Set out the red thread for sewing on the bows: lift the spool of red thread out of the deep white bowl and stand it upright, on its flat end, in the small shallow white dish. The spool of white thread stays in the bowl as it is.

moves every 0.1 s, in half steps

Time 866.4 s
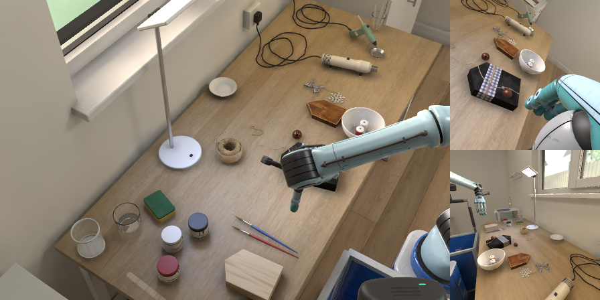C550 R552777450500600500554500584114t518487647i525624648m505625649r485625645l467623622e645696436

hold
hold
Ri501500500r500488501l500497501
Ri502500500m502500500r500451492l502474508
Ri503500500r502431465l507437495
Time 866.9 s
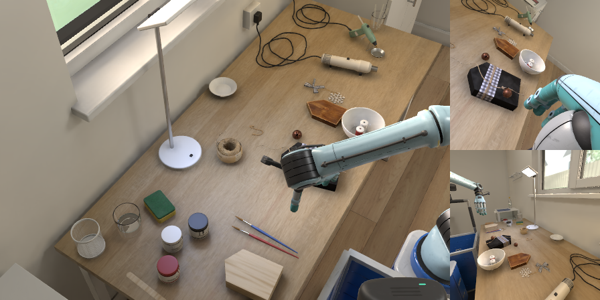C550 R553777450500600500554500584114t518487647i527624649m506625649r485588641l468604629e645696436

Rm502500500r503443437l509429461
Rr503475446l506456446
Rl501489459
Rl500501485
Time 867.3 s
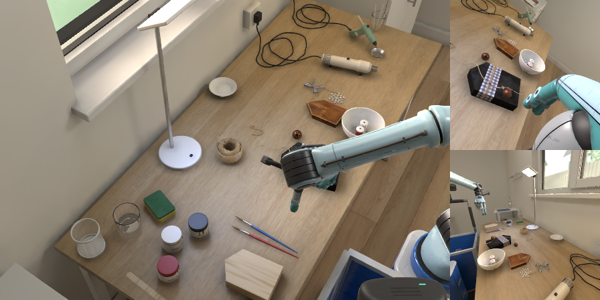C550 R553777450500600500554500584114t518487647i528624648m507625649r488548580l474545575e645696436

Ri500499500r500500498l500502493
R505502509500496500500t500503501i500494501m500496500
R515506522500492500500t500507501i500491501m500493500
R532514547502482501500t500510501i500489500m500490500
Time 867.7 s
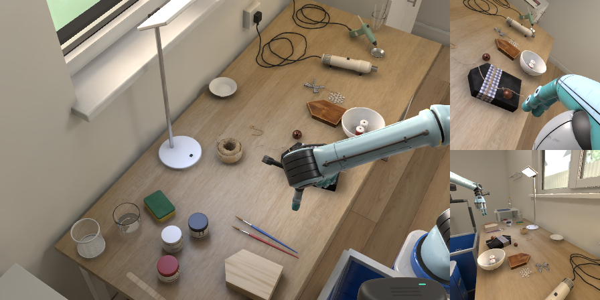C550 R554778452500600500552500585107t518493648i528615650m507619649r488548578l474547571e646696437

R550522574502470501500t500511500i500490500m500490500
R569530598502460501500t500510500i500490500m500490500
R579532613503454499500t500510500i500490500m500490500
R587534621504452500500t500510500i500490500m500489500
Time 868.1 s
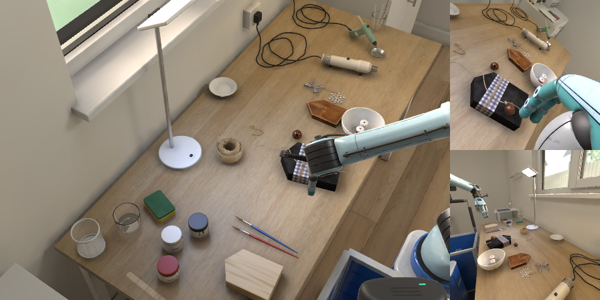C550 R563782466500600500534500594080t518506648i528602649m507606649r488548578l474547571e659694439

R589532626506450501500t500511500i500490500m500489500
R591532627505450502500t500510500i500490500m500489500
R591530627505448502500t500510500i500495500m500489500
R591530627505448502500t500509500i500495500m500495500
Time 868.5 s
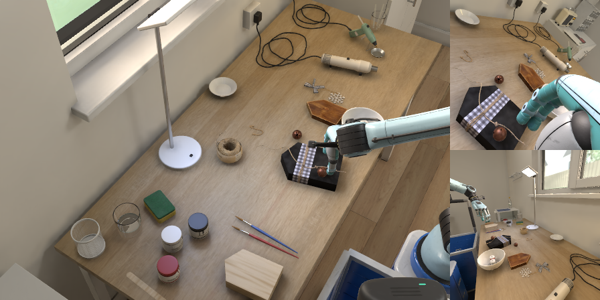C550 R577787486499600501508499600055t518519648i528592649m507591649r488548578l474547571e678694439

R591530627506448501500t500502500i500496500m500495500
R590528624506450501500t500503500
R588526623506452501500t500504499i500497499m500497499
R584524617506454501500t499500500i500499500m500499500
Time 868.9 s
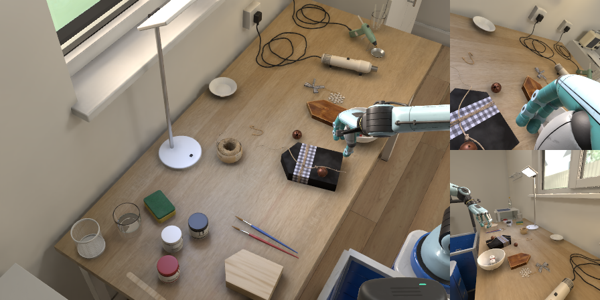C550 R590792505499600501481498598046t518524648i528587649m507588649r488548578l474547571e691696431

R581524614506456501500t500502500i500499500m500499500
R577524608505458502500t500500501i500501500m500500501
R569520596507462503500t500501500
R559516585507468503500
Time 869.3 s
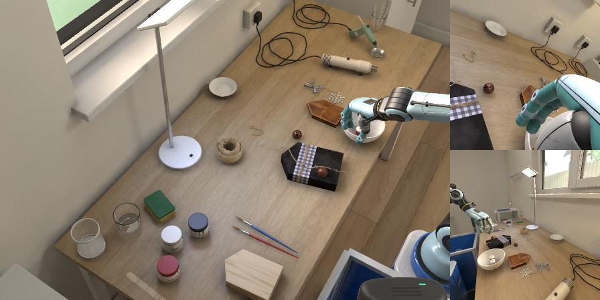C550 R601796521497600502459497591046t518524648i528588649m507588650r488548578l474547571e689696422

R550516574508474501500
R546516570506476501500
R546516566504476500500
R546518566504476500500
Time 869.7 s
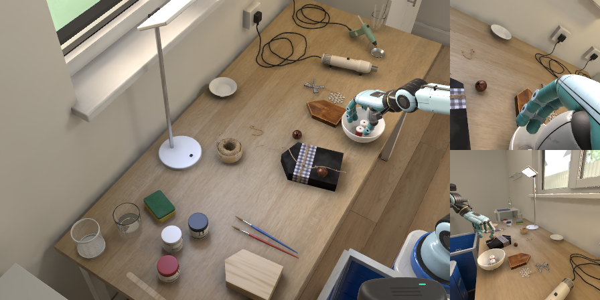C550 R608799531496600503447495585046t518524648i528588649m507588650r488548578l474547571e682695422

R545520563504476500500
R544522565504476500500e462508536
R544532565504474502500
R545542568504472502500
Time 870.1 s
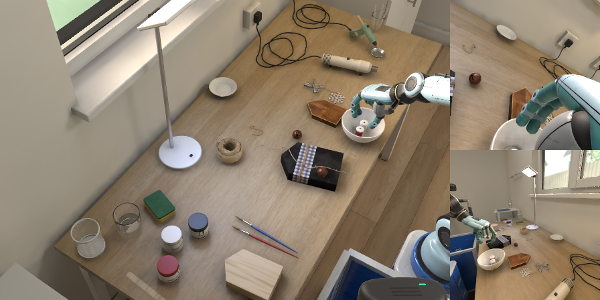C550 R614802541496600504437494577046t518524648i528588649m507588650r488548578l474547571e676696428

R537548555504474502500
R526544540504478500500
R515532522
R507518509503492499500
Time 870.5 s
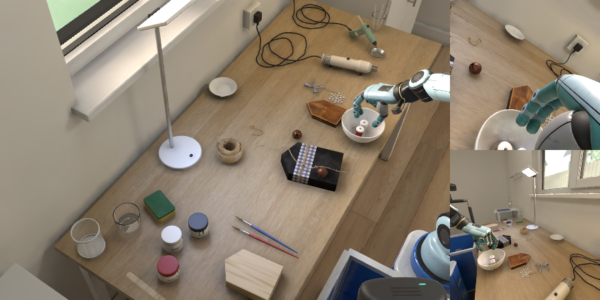C550 R618809547495600505429493570046t518524648i528588649m507588650r488548578l474547571e671698436

hold
hold
hold
hold
R495514507
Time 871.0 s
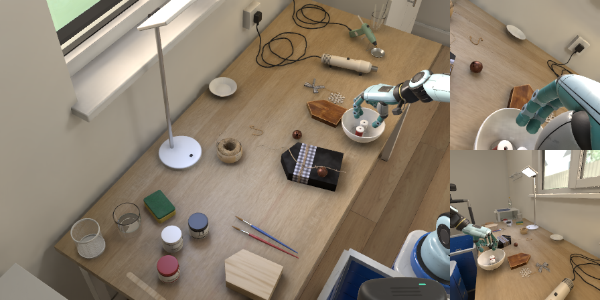C550 R618809547495600505428493569046t518524648i528588649m507588650r488548578l474547571e671698437

R491530511
R487554514499500502500
R488570512t500502500i500499500m500497499
R492576508t500505500i500496500m500494499
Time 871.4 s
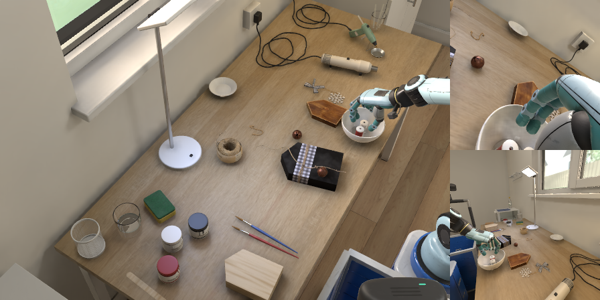C550 R617817549495600505428493569044t518525648i528587649m507586649r488548578l474547571e670699442

R496572505500500500500t500505500
R500558500t500505500i500496500m500496500
R500542500t500504500i500496500m500496500
R500524500t500504500i500496500m500496500
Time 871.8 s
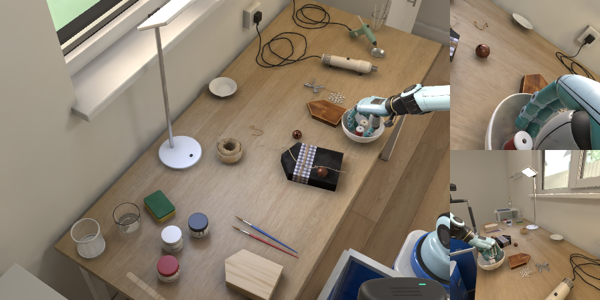C550 R616826550495600504428493569032t518531648i528581649m507580649r488548578l474547571e668703448

Rt500504500i500496500m500496500
Rt500505500i500496500m500496500
Rt500505500i500496500m501496500
Rt500504500i500496500m501496500
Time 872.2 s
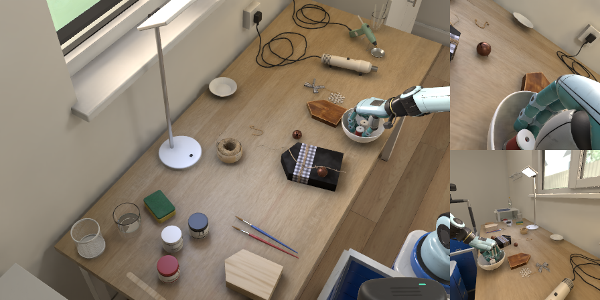C550 R616827550495600505428493569021t518537648i528576649m508575649r488548578l474547571e668703448

Rt500505500i500496500m500496500
Rt500505500i500496500m500496500
Rt500505500i500496500m500496500
Rt500505500i500496500m500496500
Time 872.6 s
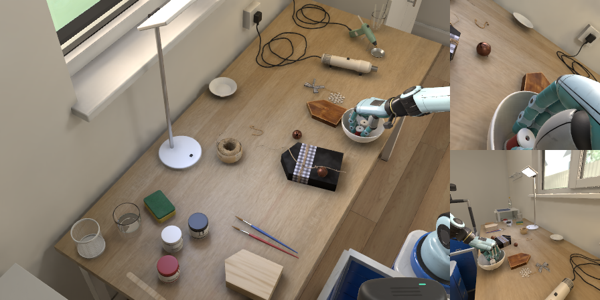C550 R616827550495600505428493569012t518541649i528572649m508570649r488548578l474547571e668703448

Rt499500500i500495500m500501500
R500498500t500503499i500499500m500499500
R500486500t500508497i499498499m500497498r500500498l501500499
R500468500t501510497m500496498r500500496l501501497
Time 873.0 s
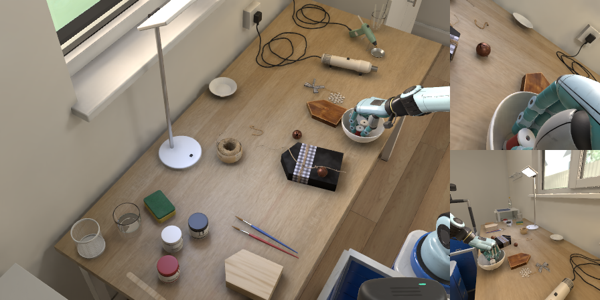C550 R616826550495600505428493569010t518543648i528571649m508570649r488548577l475547570e668703448

R497436501t501508498i499497499
R489412506m499495499r500500496l501501497
R463396519i500496499r500500497l501501497
R435396535t500508498r500500497
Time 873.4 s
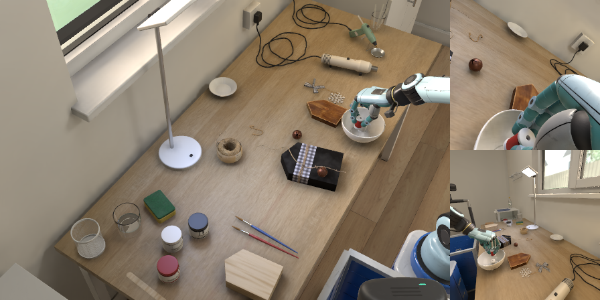C550 R614813551495600505428493569009t518543648i528571649m507569649r488548573l475548566e669699444

R405416548t500509497i499495498m500495498r500501497l500500497
R385440559r500501497l500500497
R371464566r500501497
R365482570t501510497r500501497l500501497
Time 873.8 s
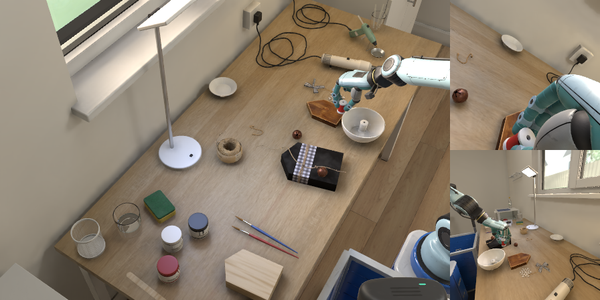C550 R597804560496600504428494569009t518543648i528570649m507569649r488549569l475548563e665697451

R362492571
R360500572r499501498
R360502572t500510497r499502499
R358504571
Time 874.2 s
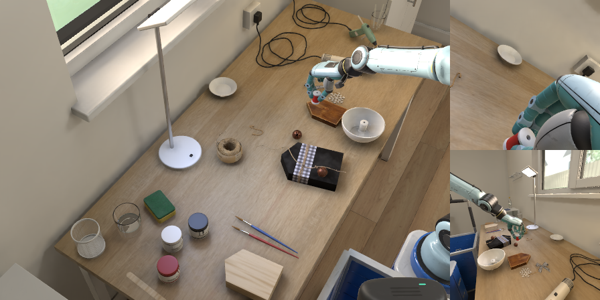C550 R576804571496600504428494569009t518543648i528571649m507569649r488550567l474549561e655699466

R360504572
R360504570
R360504570
R360504570
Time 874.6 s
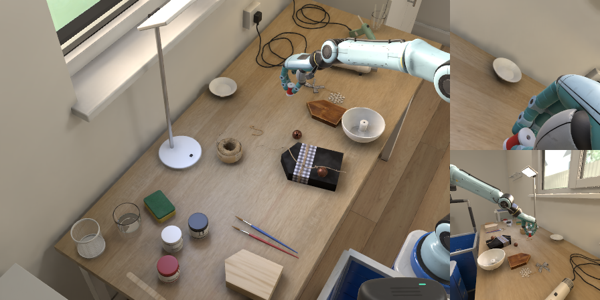C550 R554804582496600504428494569009t518543648i528571649m507569649r488551567l474549561e642705479

R360506572
R360506572
R360506572
R361506573
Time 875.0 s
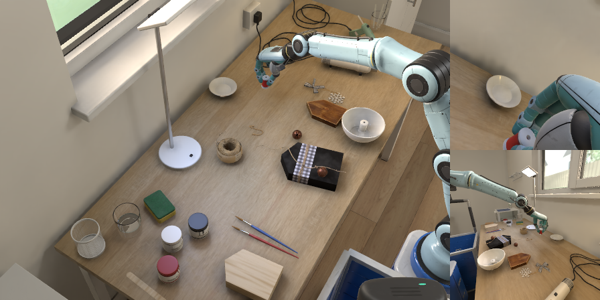C550 R533805593496600504428494569009t518543648i528571649m507569649r488551567l474549561e628714492

R362510571
R364518572
R366528568m500494497
R373540567
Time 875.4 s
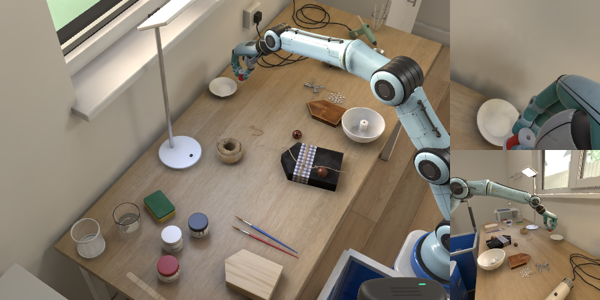C550 R512808604496600504428494569009t518543648i528570649m507569649r488551567l474549561e613728503

R393554556
R415564544
R446562529
R469552517
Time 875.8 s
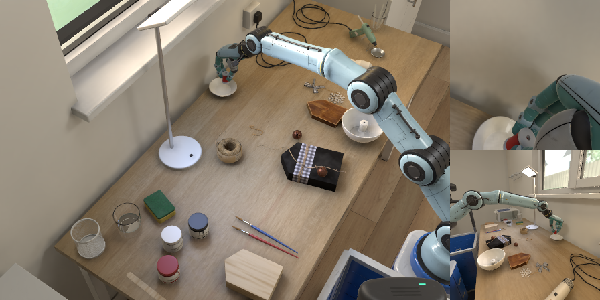C550 R499817610496600504428494569009t518543648i528570649m508569649r488551567l474549561e601745512

R488534508
R495518502
hold
hold
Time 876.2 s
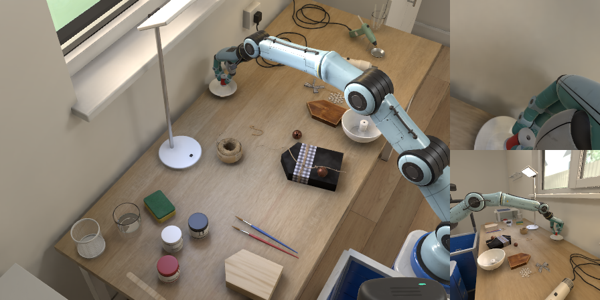C550 R497820611495600505428493569009t518543648i528570649m508569649r488551567l474549561e600747513

hold
R500508500
R500516500
R500526500
R500530500
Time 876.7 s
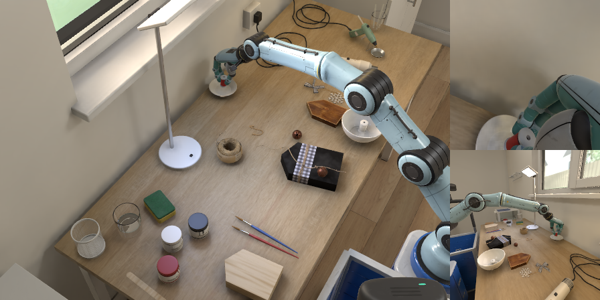C550 R497822611495600505428493569009t518543648i528570649m508569649r488551567l474549561e600748513

R500530500
R500526500
R500520500
R500516500
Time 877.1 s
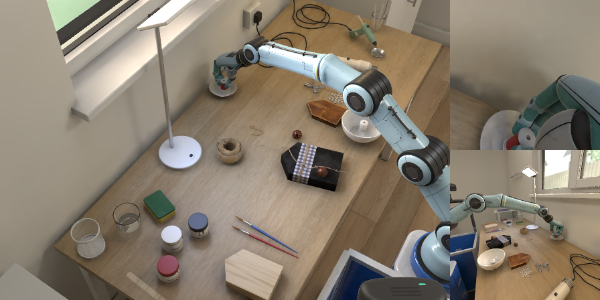C550 R497826611495600505428493569009t518543648i528570649m508569649r488551567l474549561e599749514

hold
hold
hold
Rt500507498i500497499m500496498
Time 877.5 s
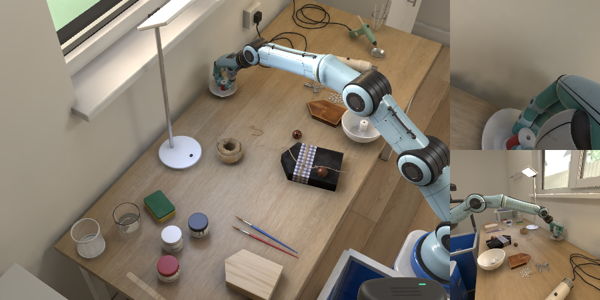C550 R497827611495600505428493569009t518543648i528570649m508569649r488551567l474549561e599749514

Rt500502500i500499500m500499500
Rt500499500i500501500m500501500
hold
Rt500499500i500501500m500501500
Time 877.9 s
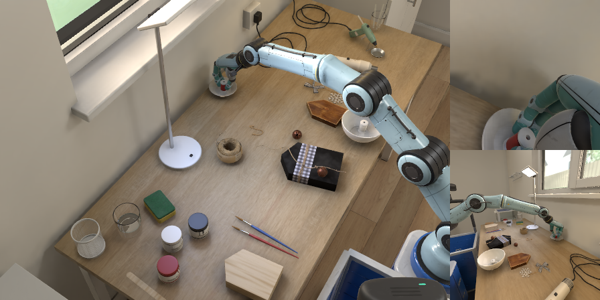C550 R497827611495600505428493569012t518541648i528572649m508570649r488551567l474549561e599749514

Ri500501500m500501500
Rt500497500i500503500m500503500
Rt500493500i500507500m500508500r500499502l500499502
Rt500490500i500510500m500510500r501496504l500499504
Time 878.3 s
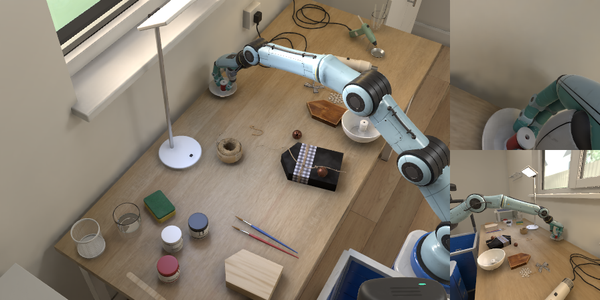C550 R497828611495600505428493569022t518537648i528577649m508576649r488550568l474549562e599749514

Rt500492500i500507500r500498507l501497505
Ri500503500m500504500r500499505l501498506
Rr500500503l500500504
Rt500499500r500500502l500501503
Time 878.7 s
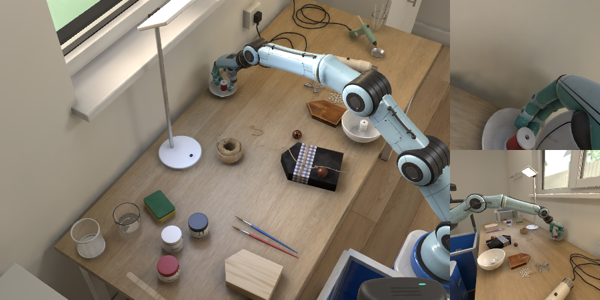C550 R497827611495600505428493569033t518531648i528582649m508582649r488548574l474547568e599749514

R501490498t500496500i500503500m500503500r500500502l501500502
R503480499t500498500i500501500m500502500r500500502l501500502
R503460499t500495500i500504500m500504500r500500503
R503442499t500493500i500506500m500507500l500500501
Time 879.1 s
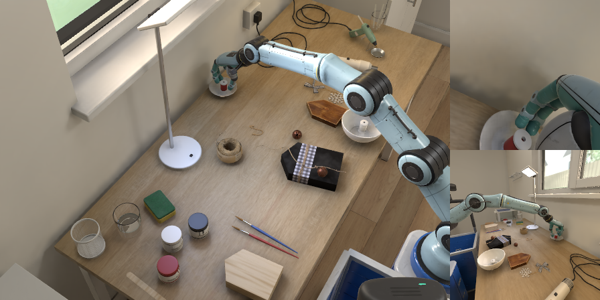C550 R498824611495600505428493569041t518526648i528585649m508585649r488548577l475547570e600748514

R508424491t500492500i500508500m500507500
R518410484i500505500m500505500
R530402472
R540402463
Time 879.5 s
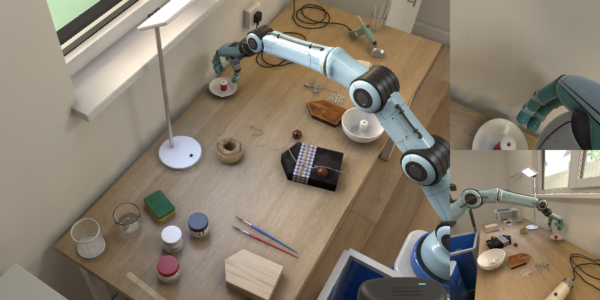C550 R500811608494600505428493569054t518520648i528591649m508592649r488548578l474547571e602743511

R542410459
R541426461
R531446468
R523462477
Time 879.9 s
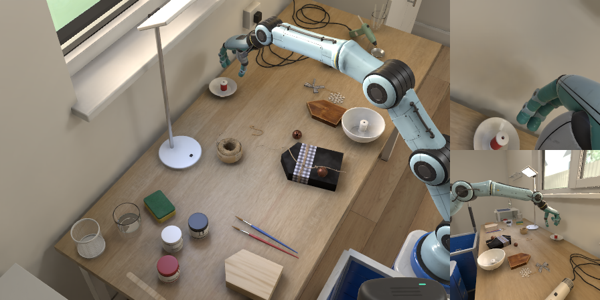C550 R506800603494600505428493569054t518520648i528591649m508592649r488548578l474547571e609732504

R515476487
hold
hold
hold
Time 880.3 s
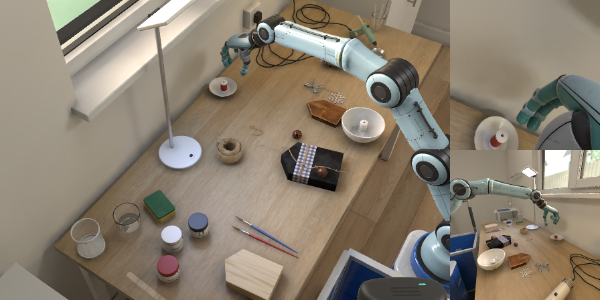C550 R507798601495600505428493569054t518520648i528591649m508592649r488548578l474547571e610730503

hold
hold
hold
hold
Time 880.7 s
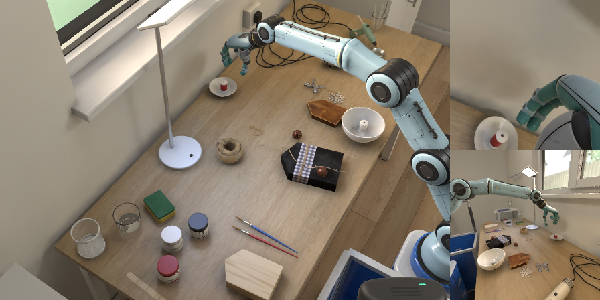C550 R507798601495600505428493569054t518520648i528591649m508592649r488548578l474547571e610730503

hold
hold
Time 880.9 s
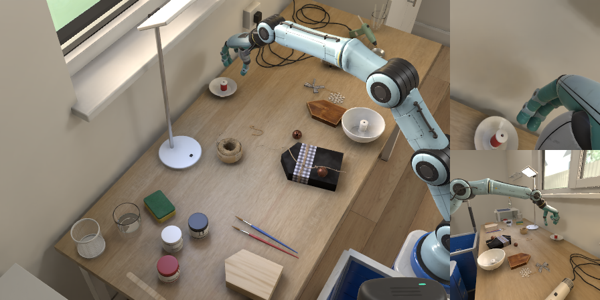C550 R507798601495600505428493569054t518520648i528591649m508592649r488548578l474547571e610730503

hold
hold
hold
hold
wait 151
done
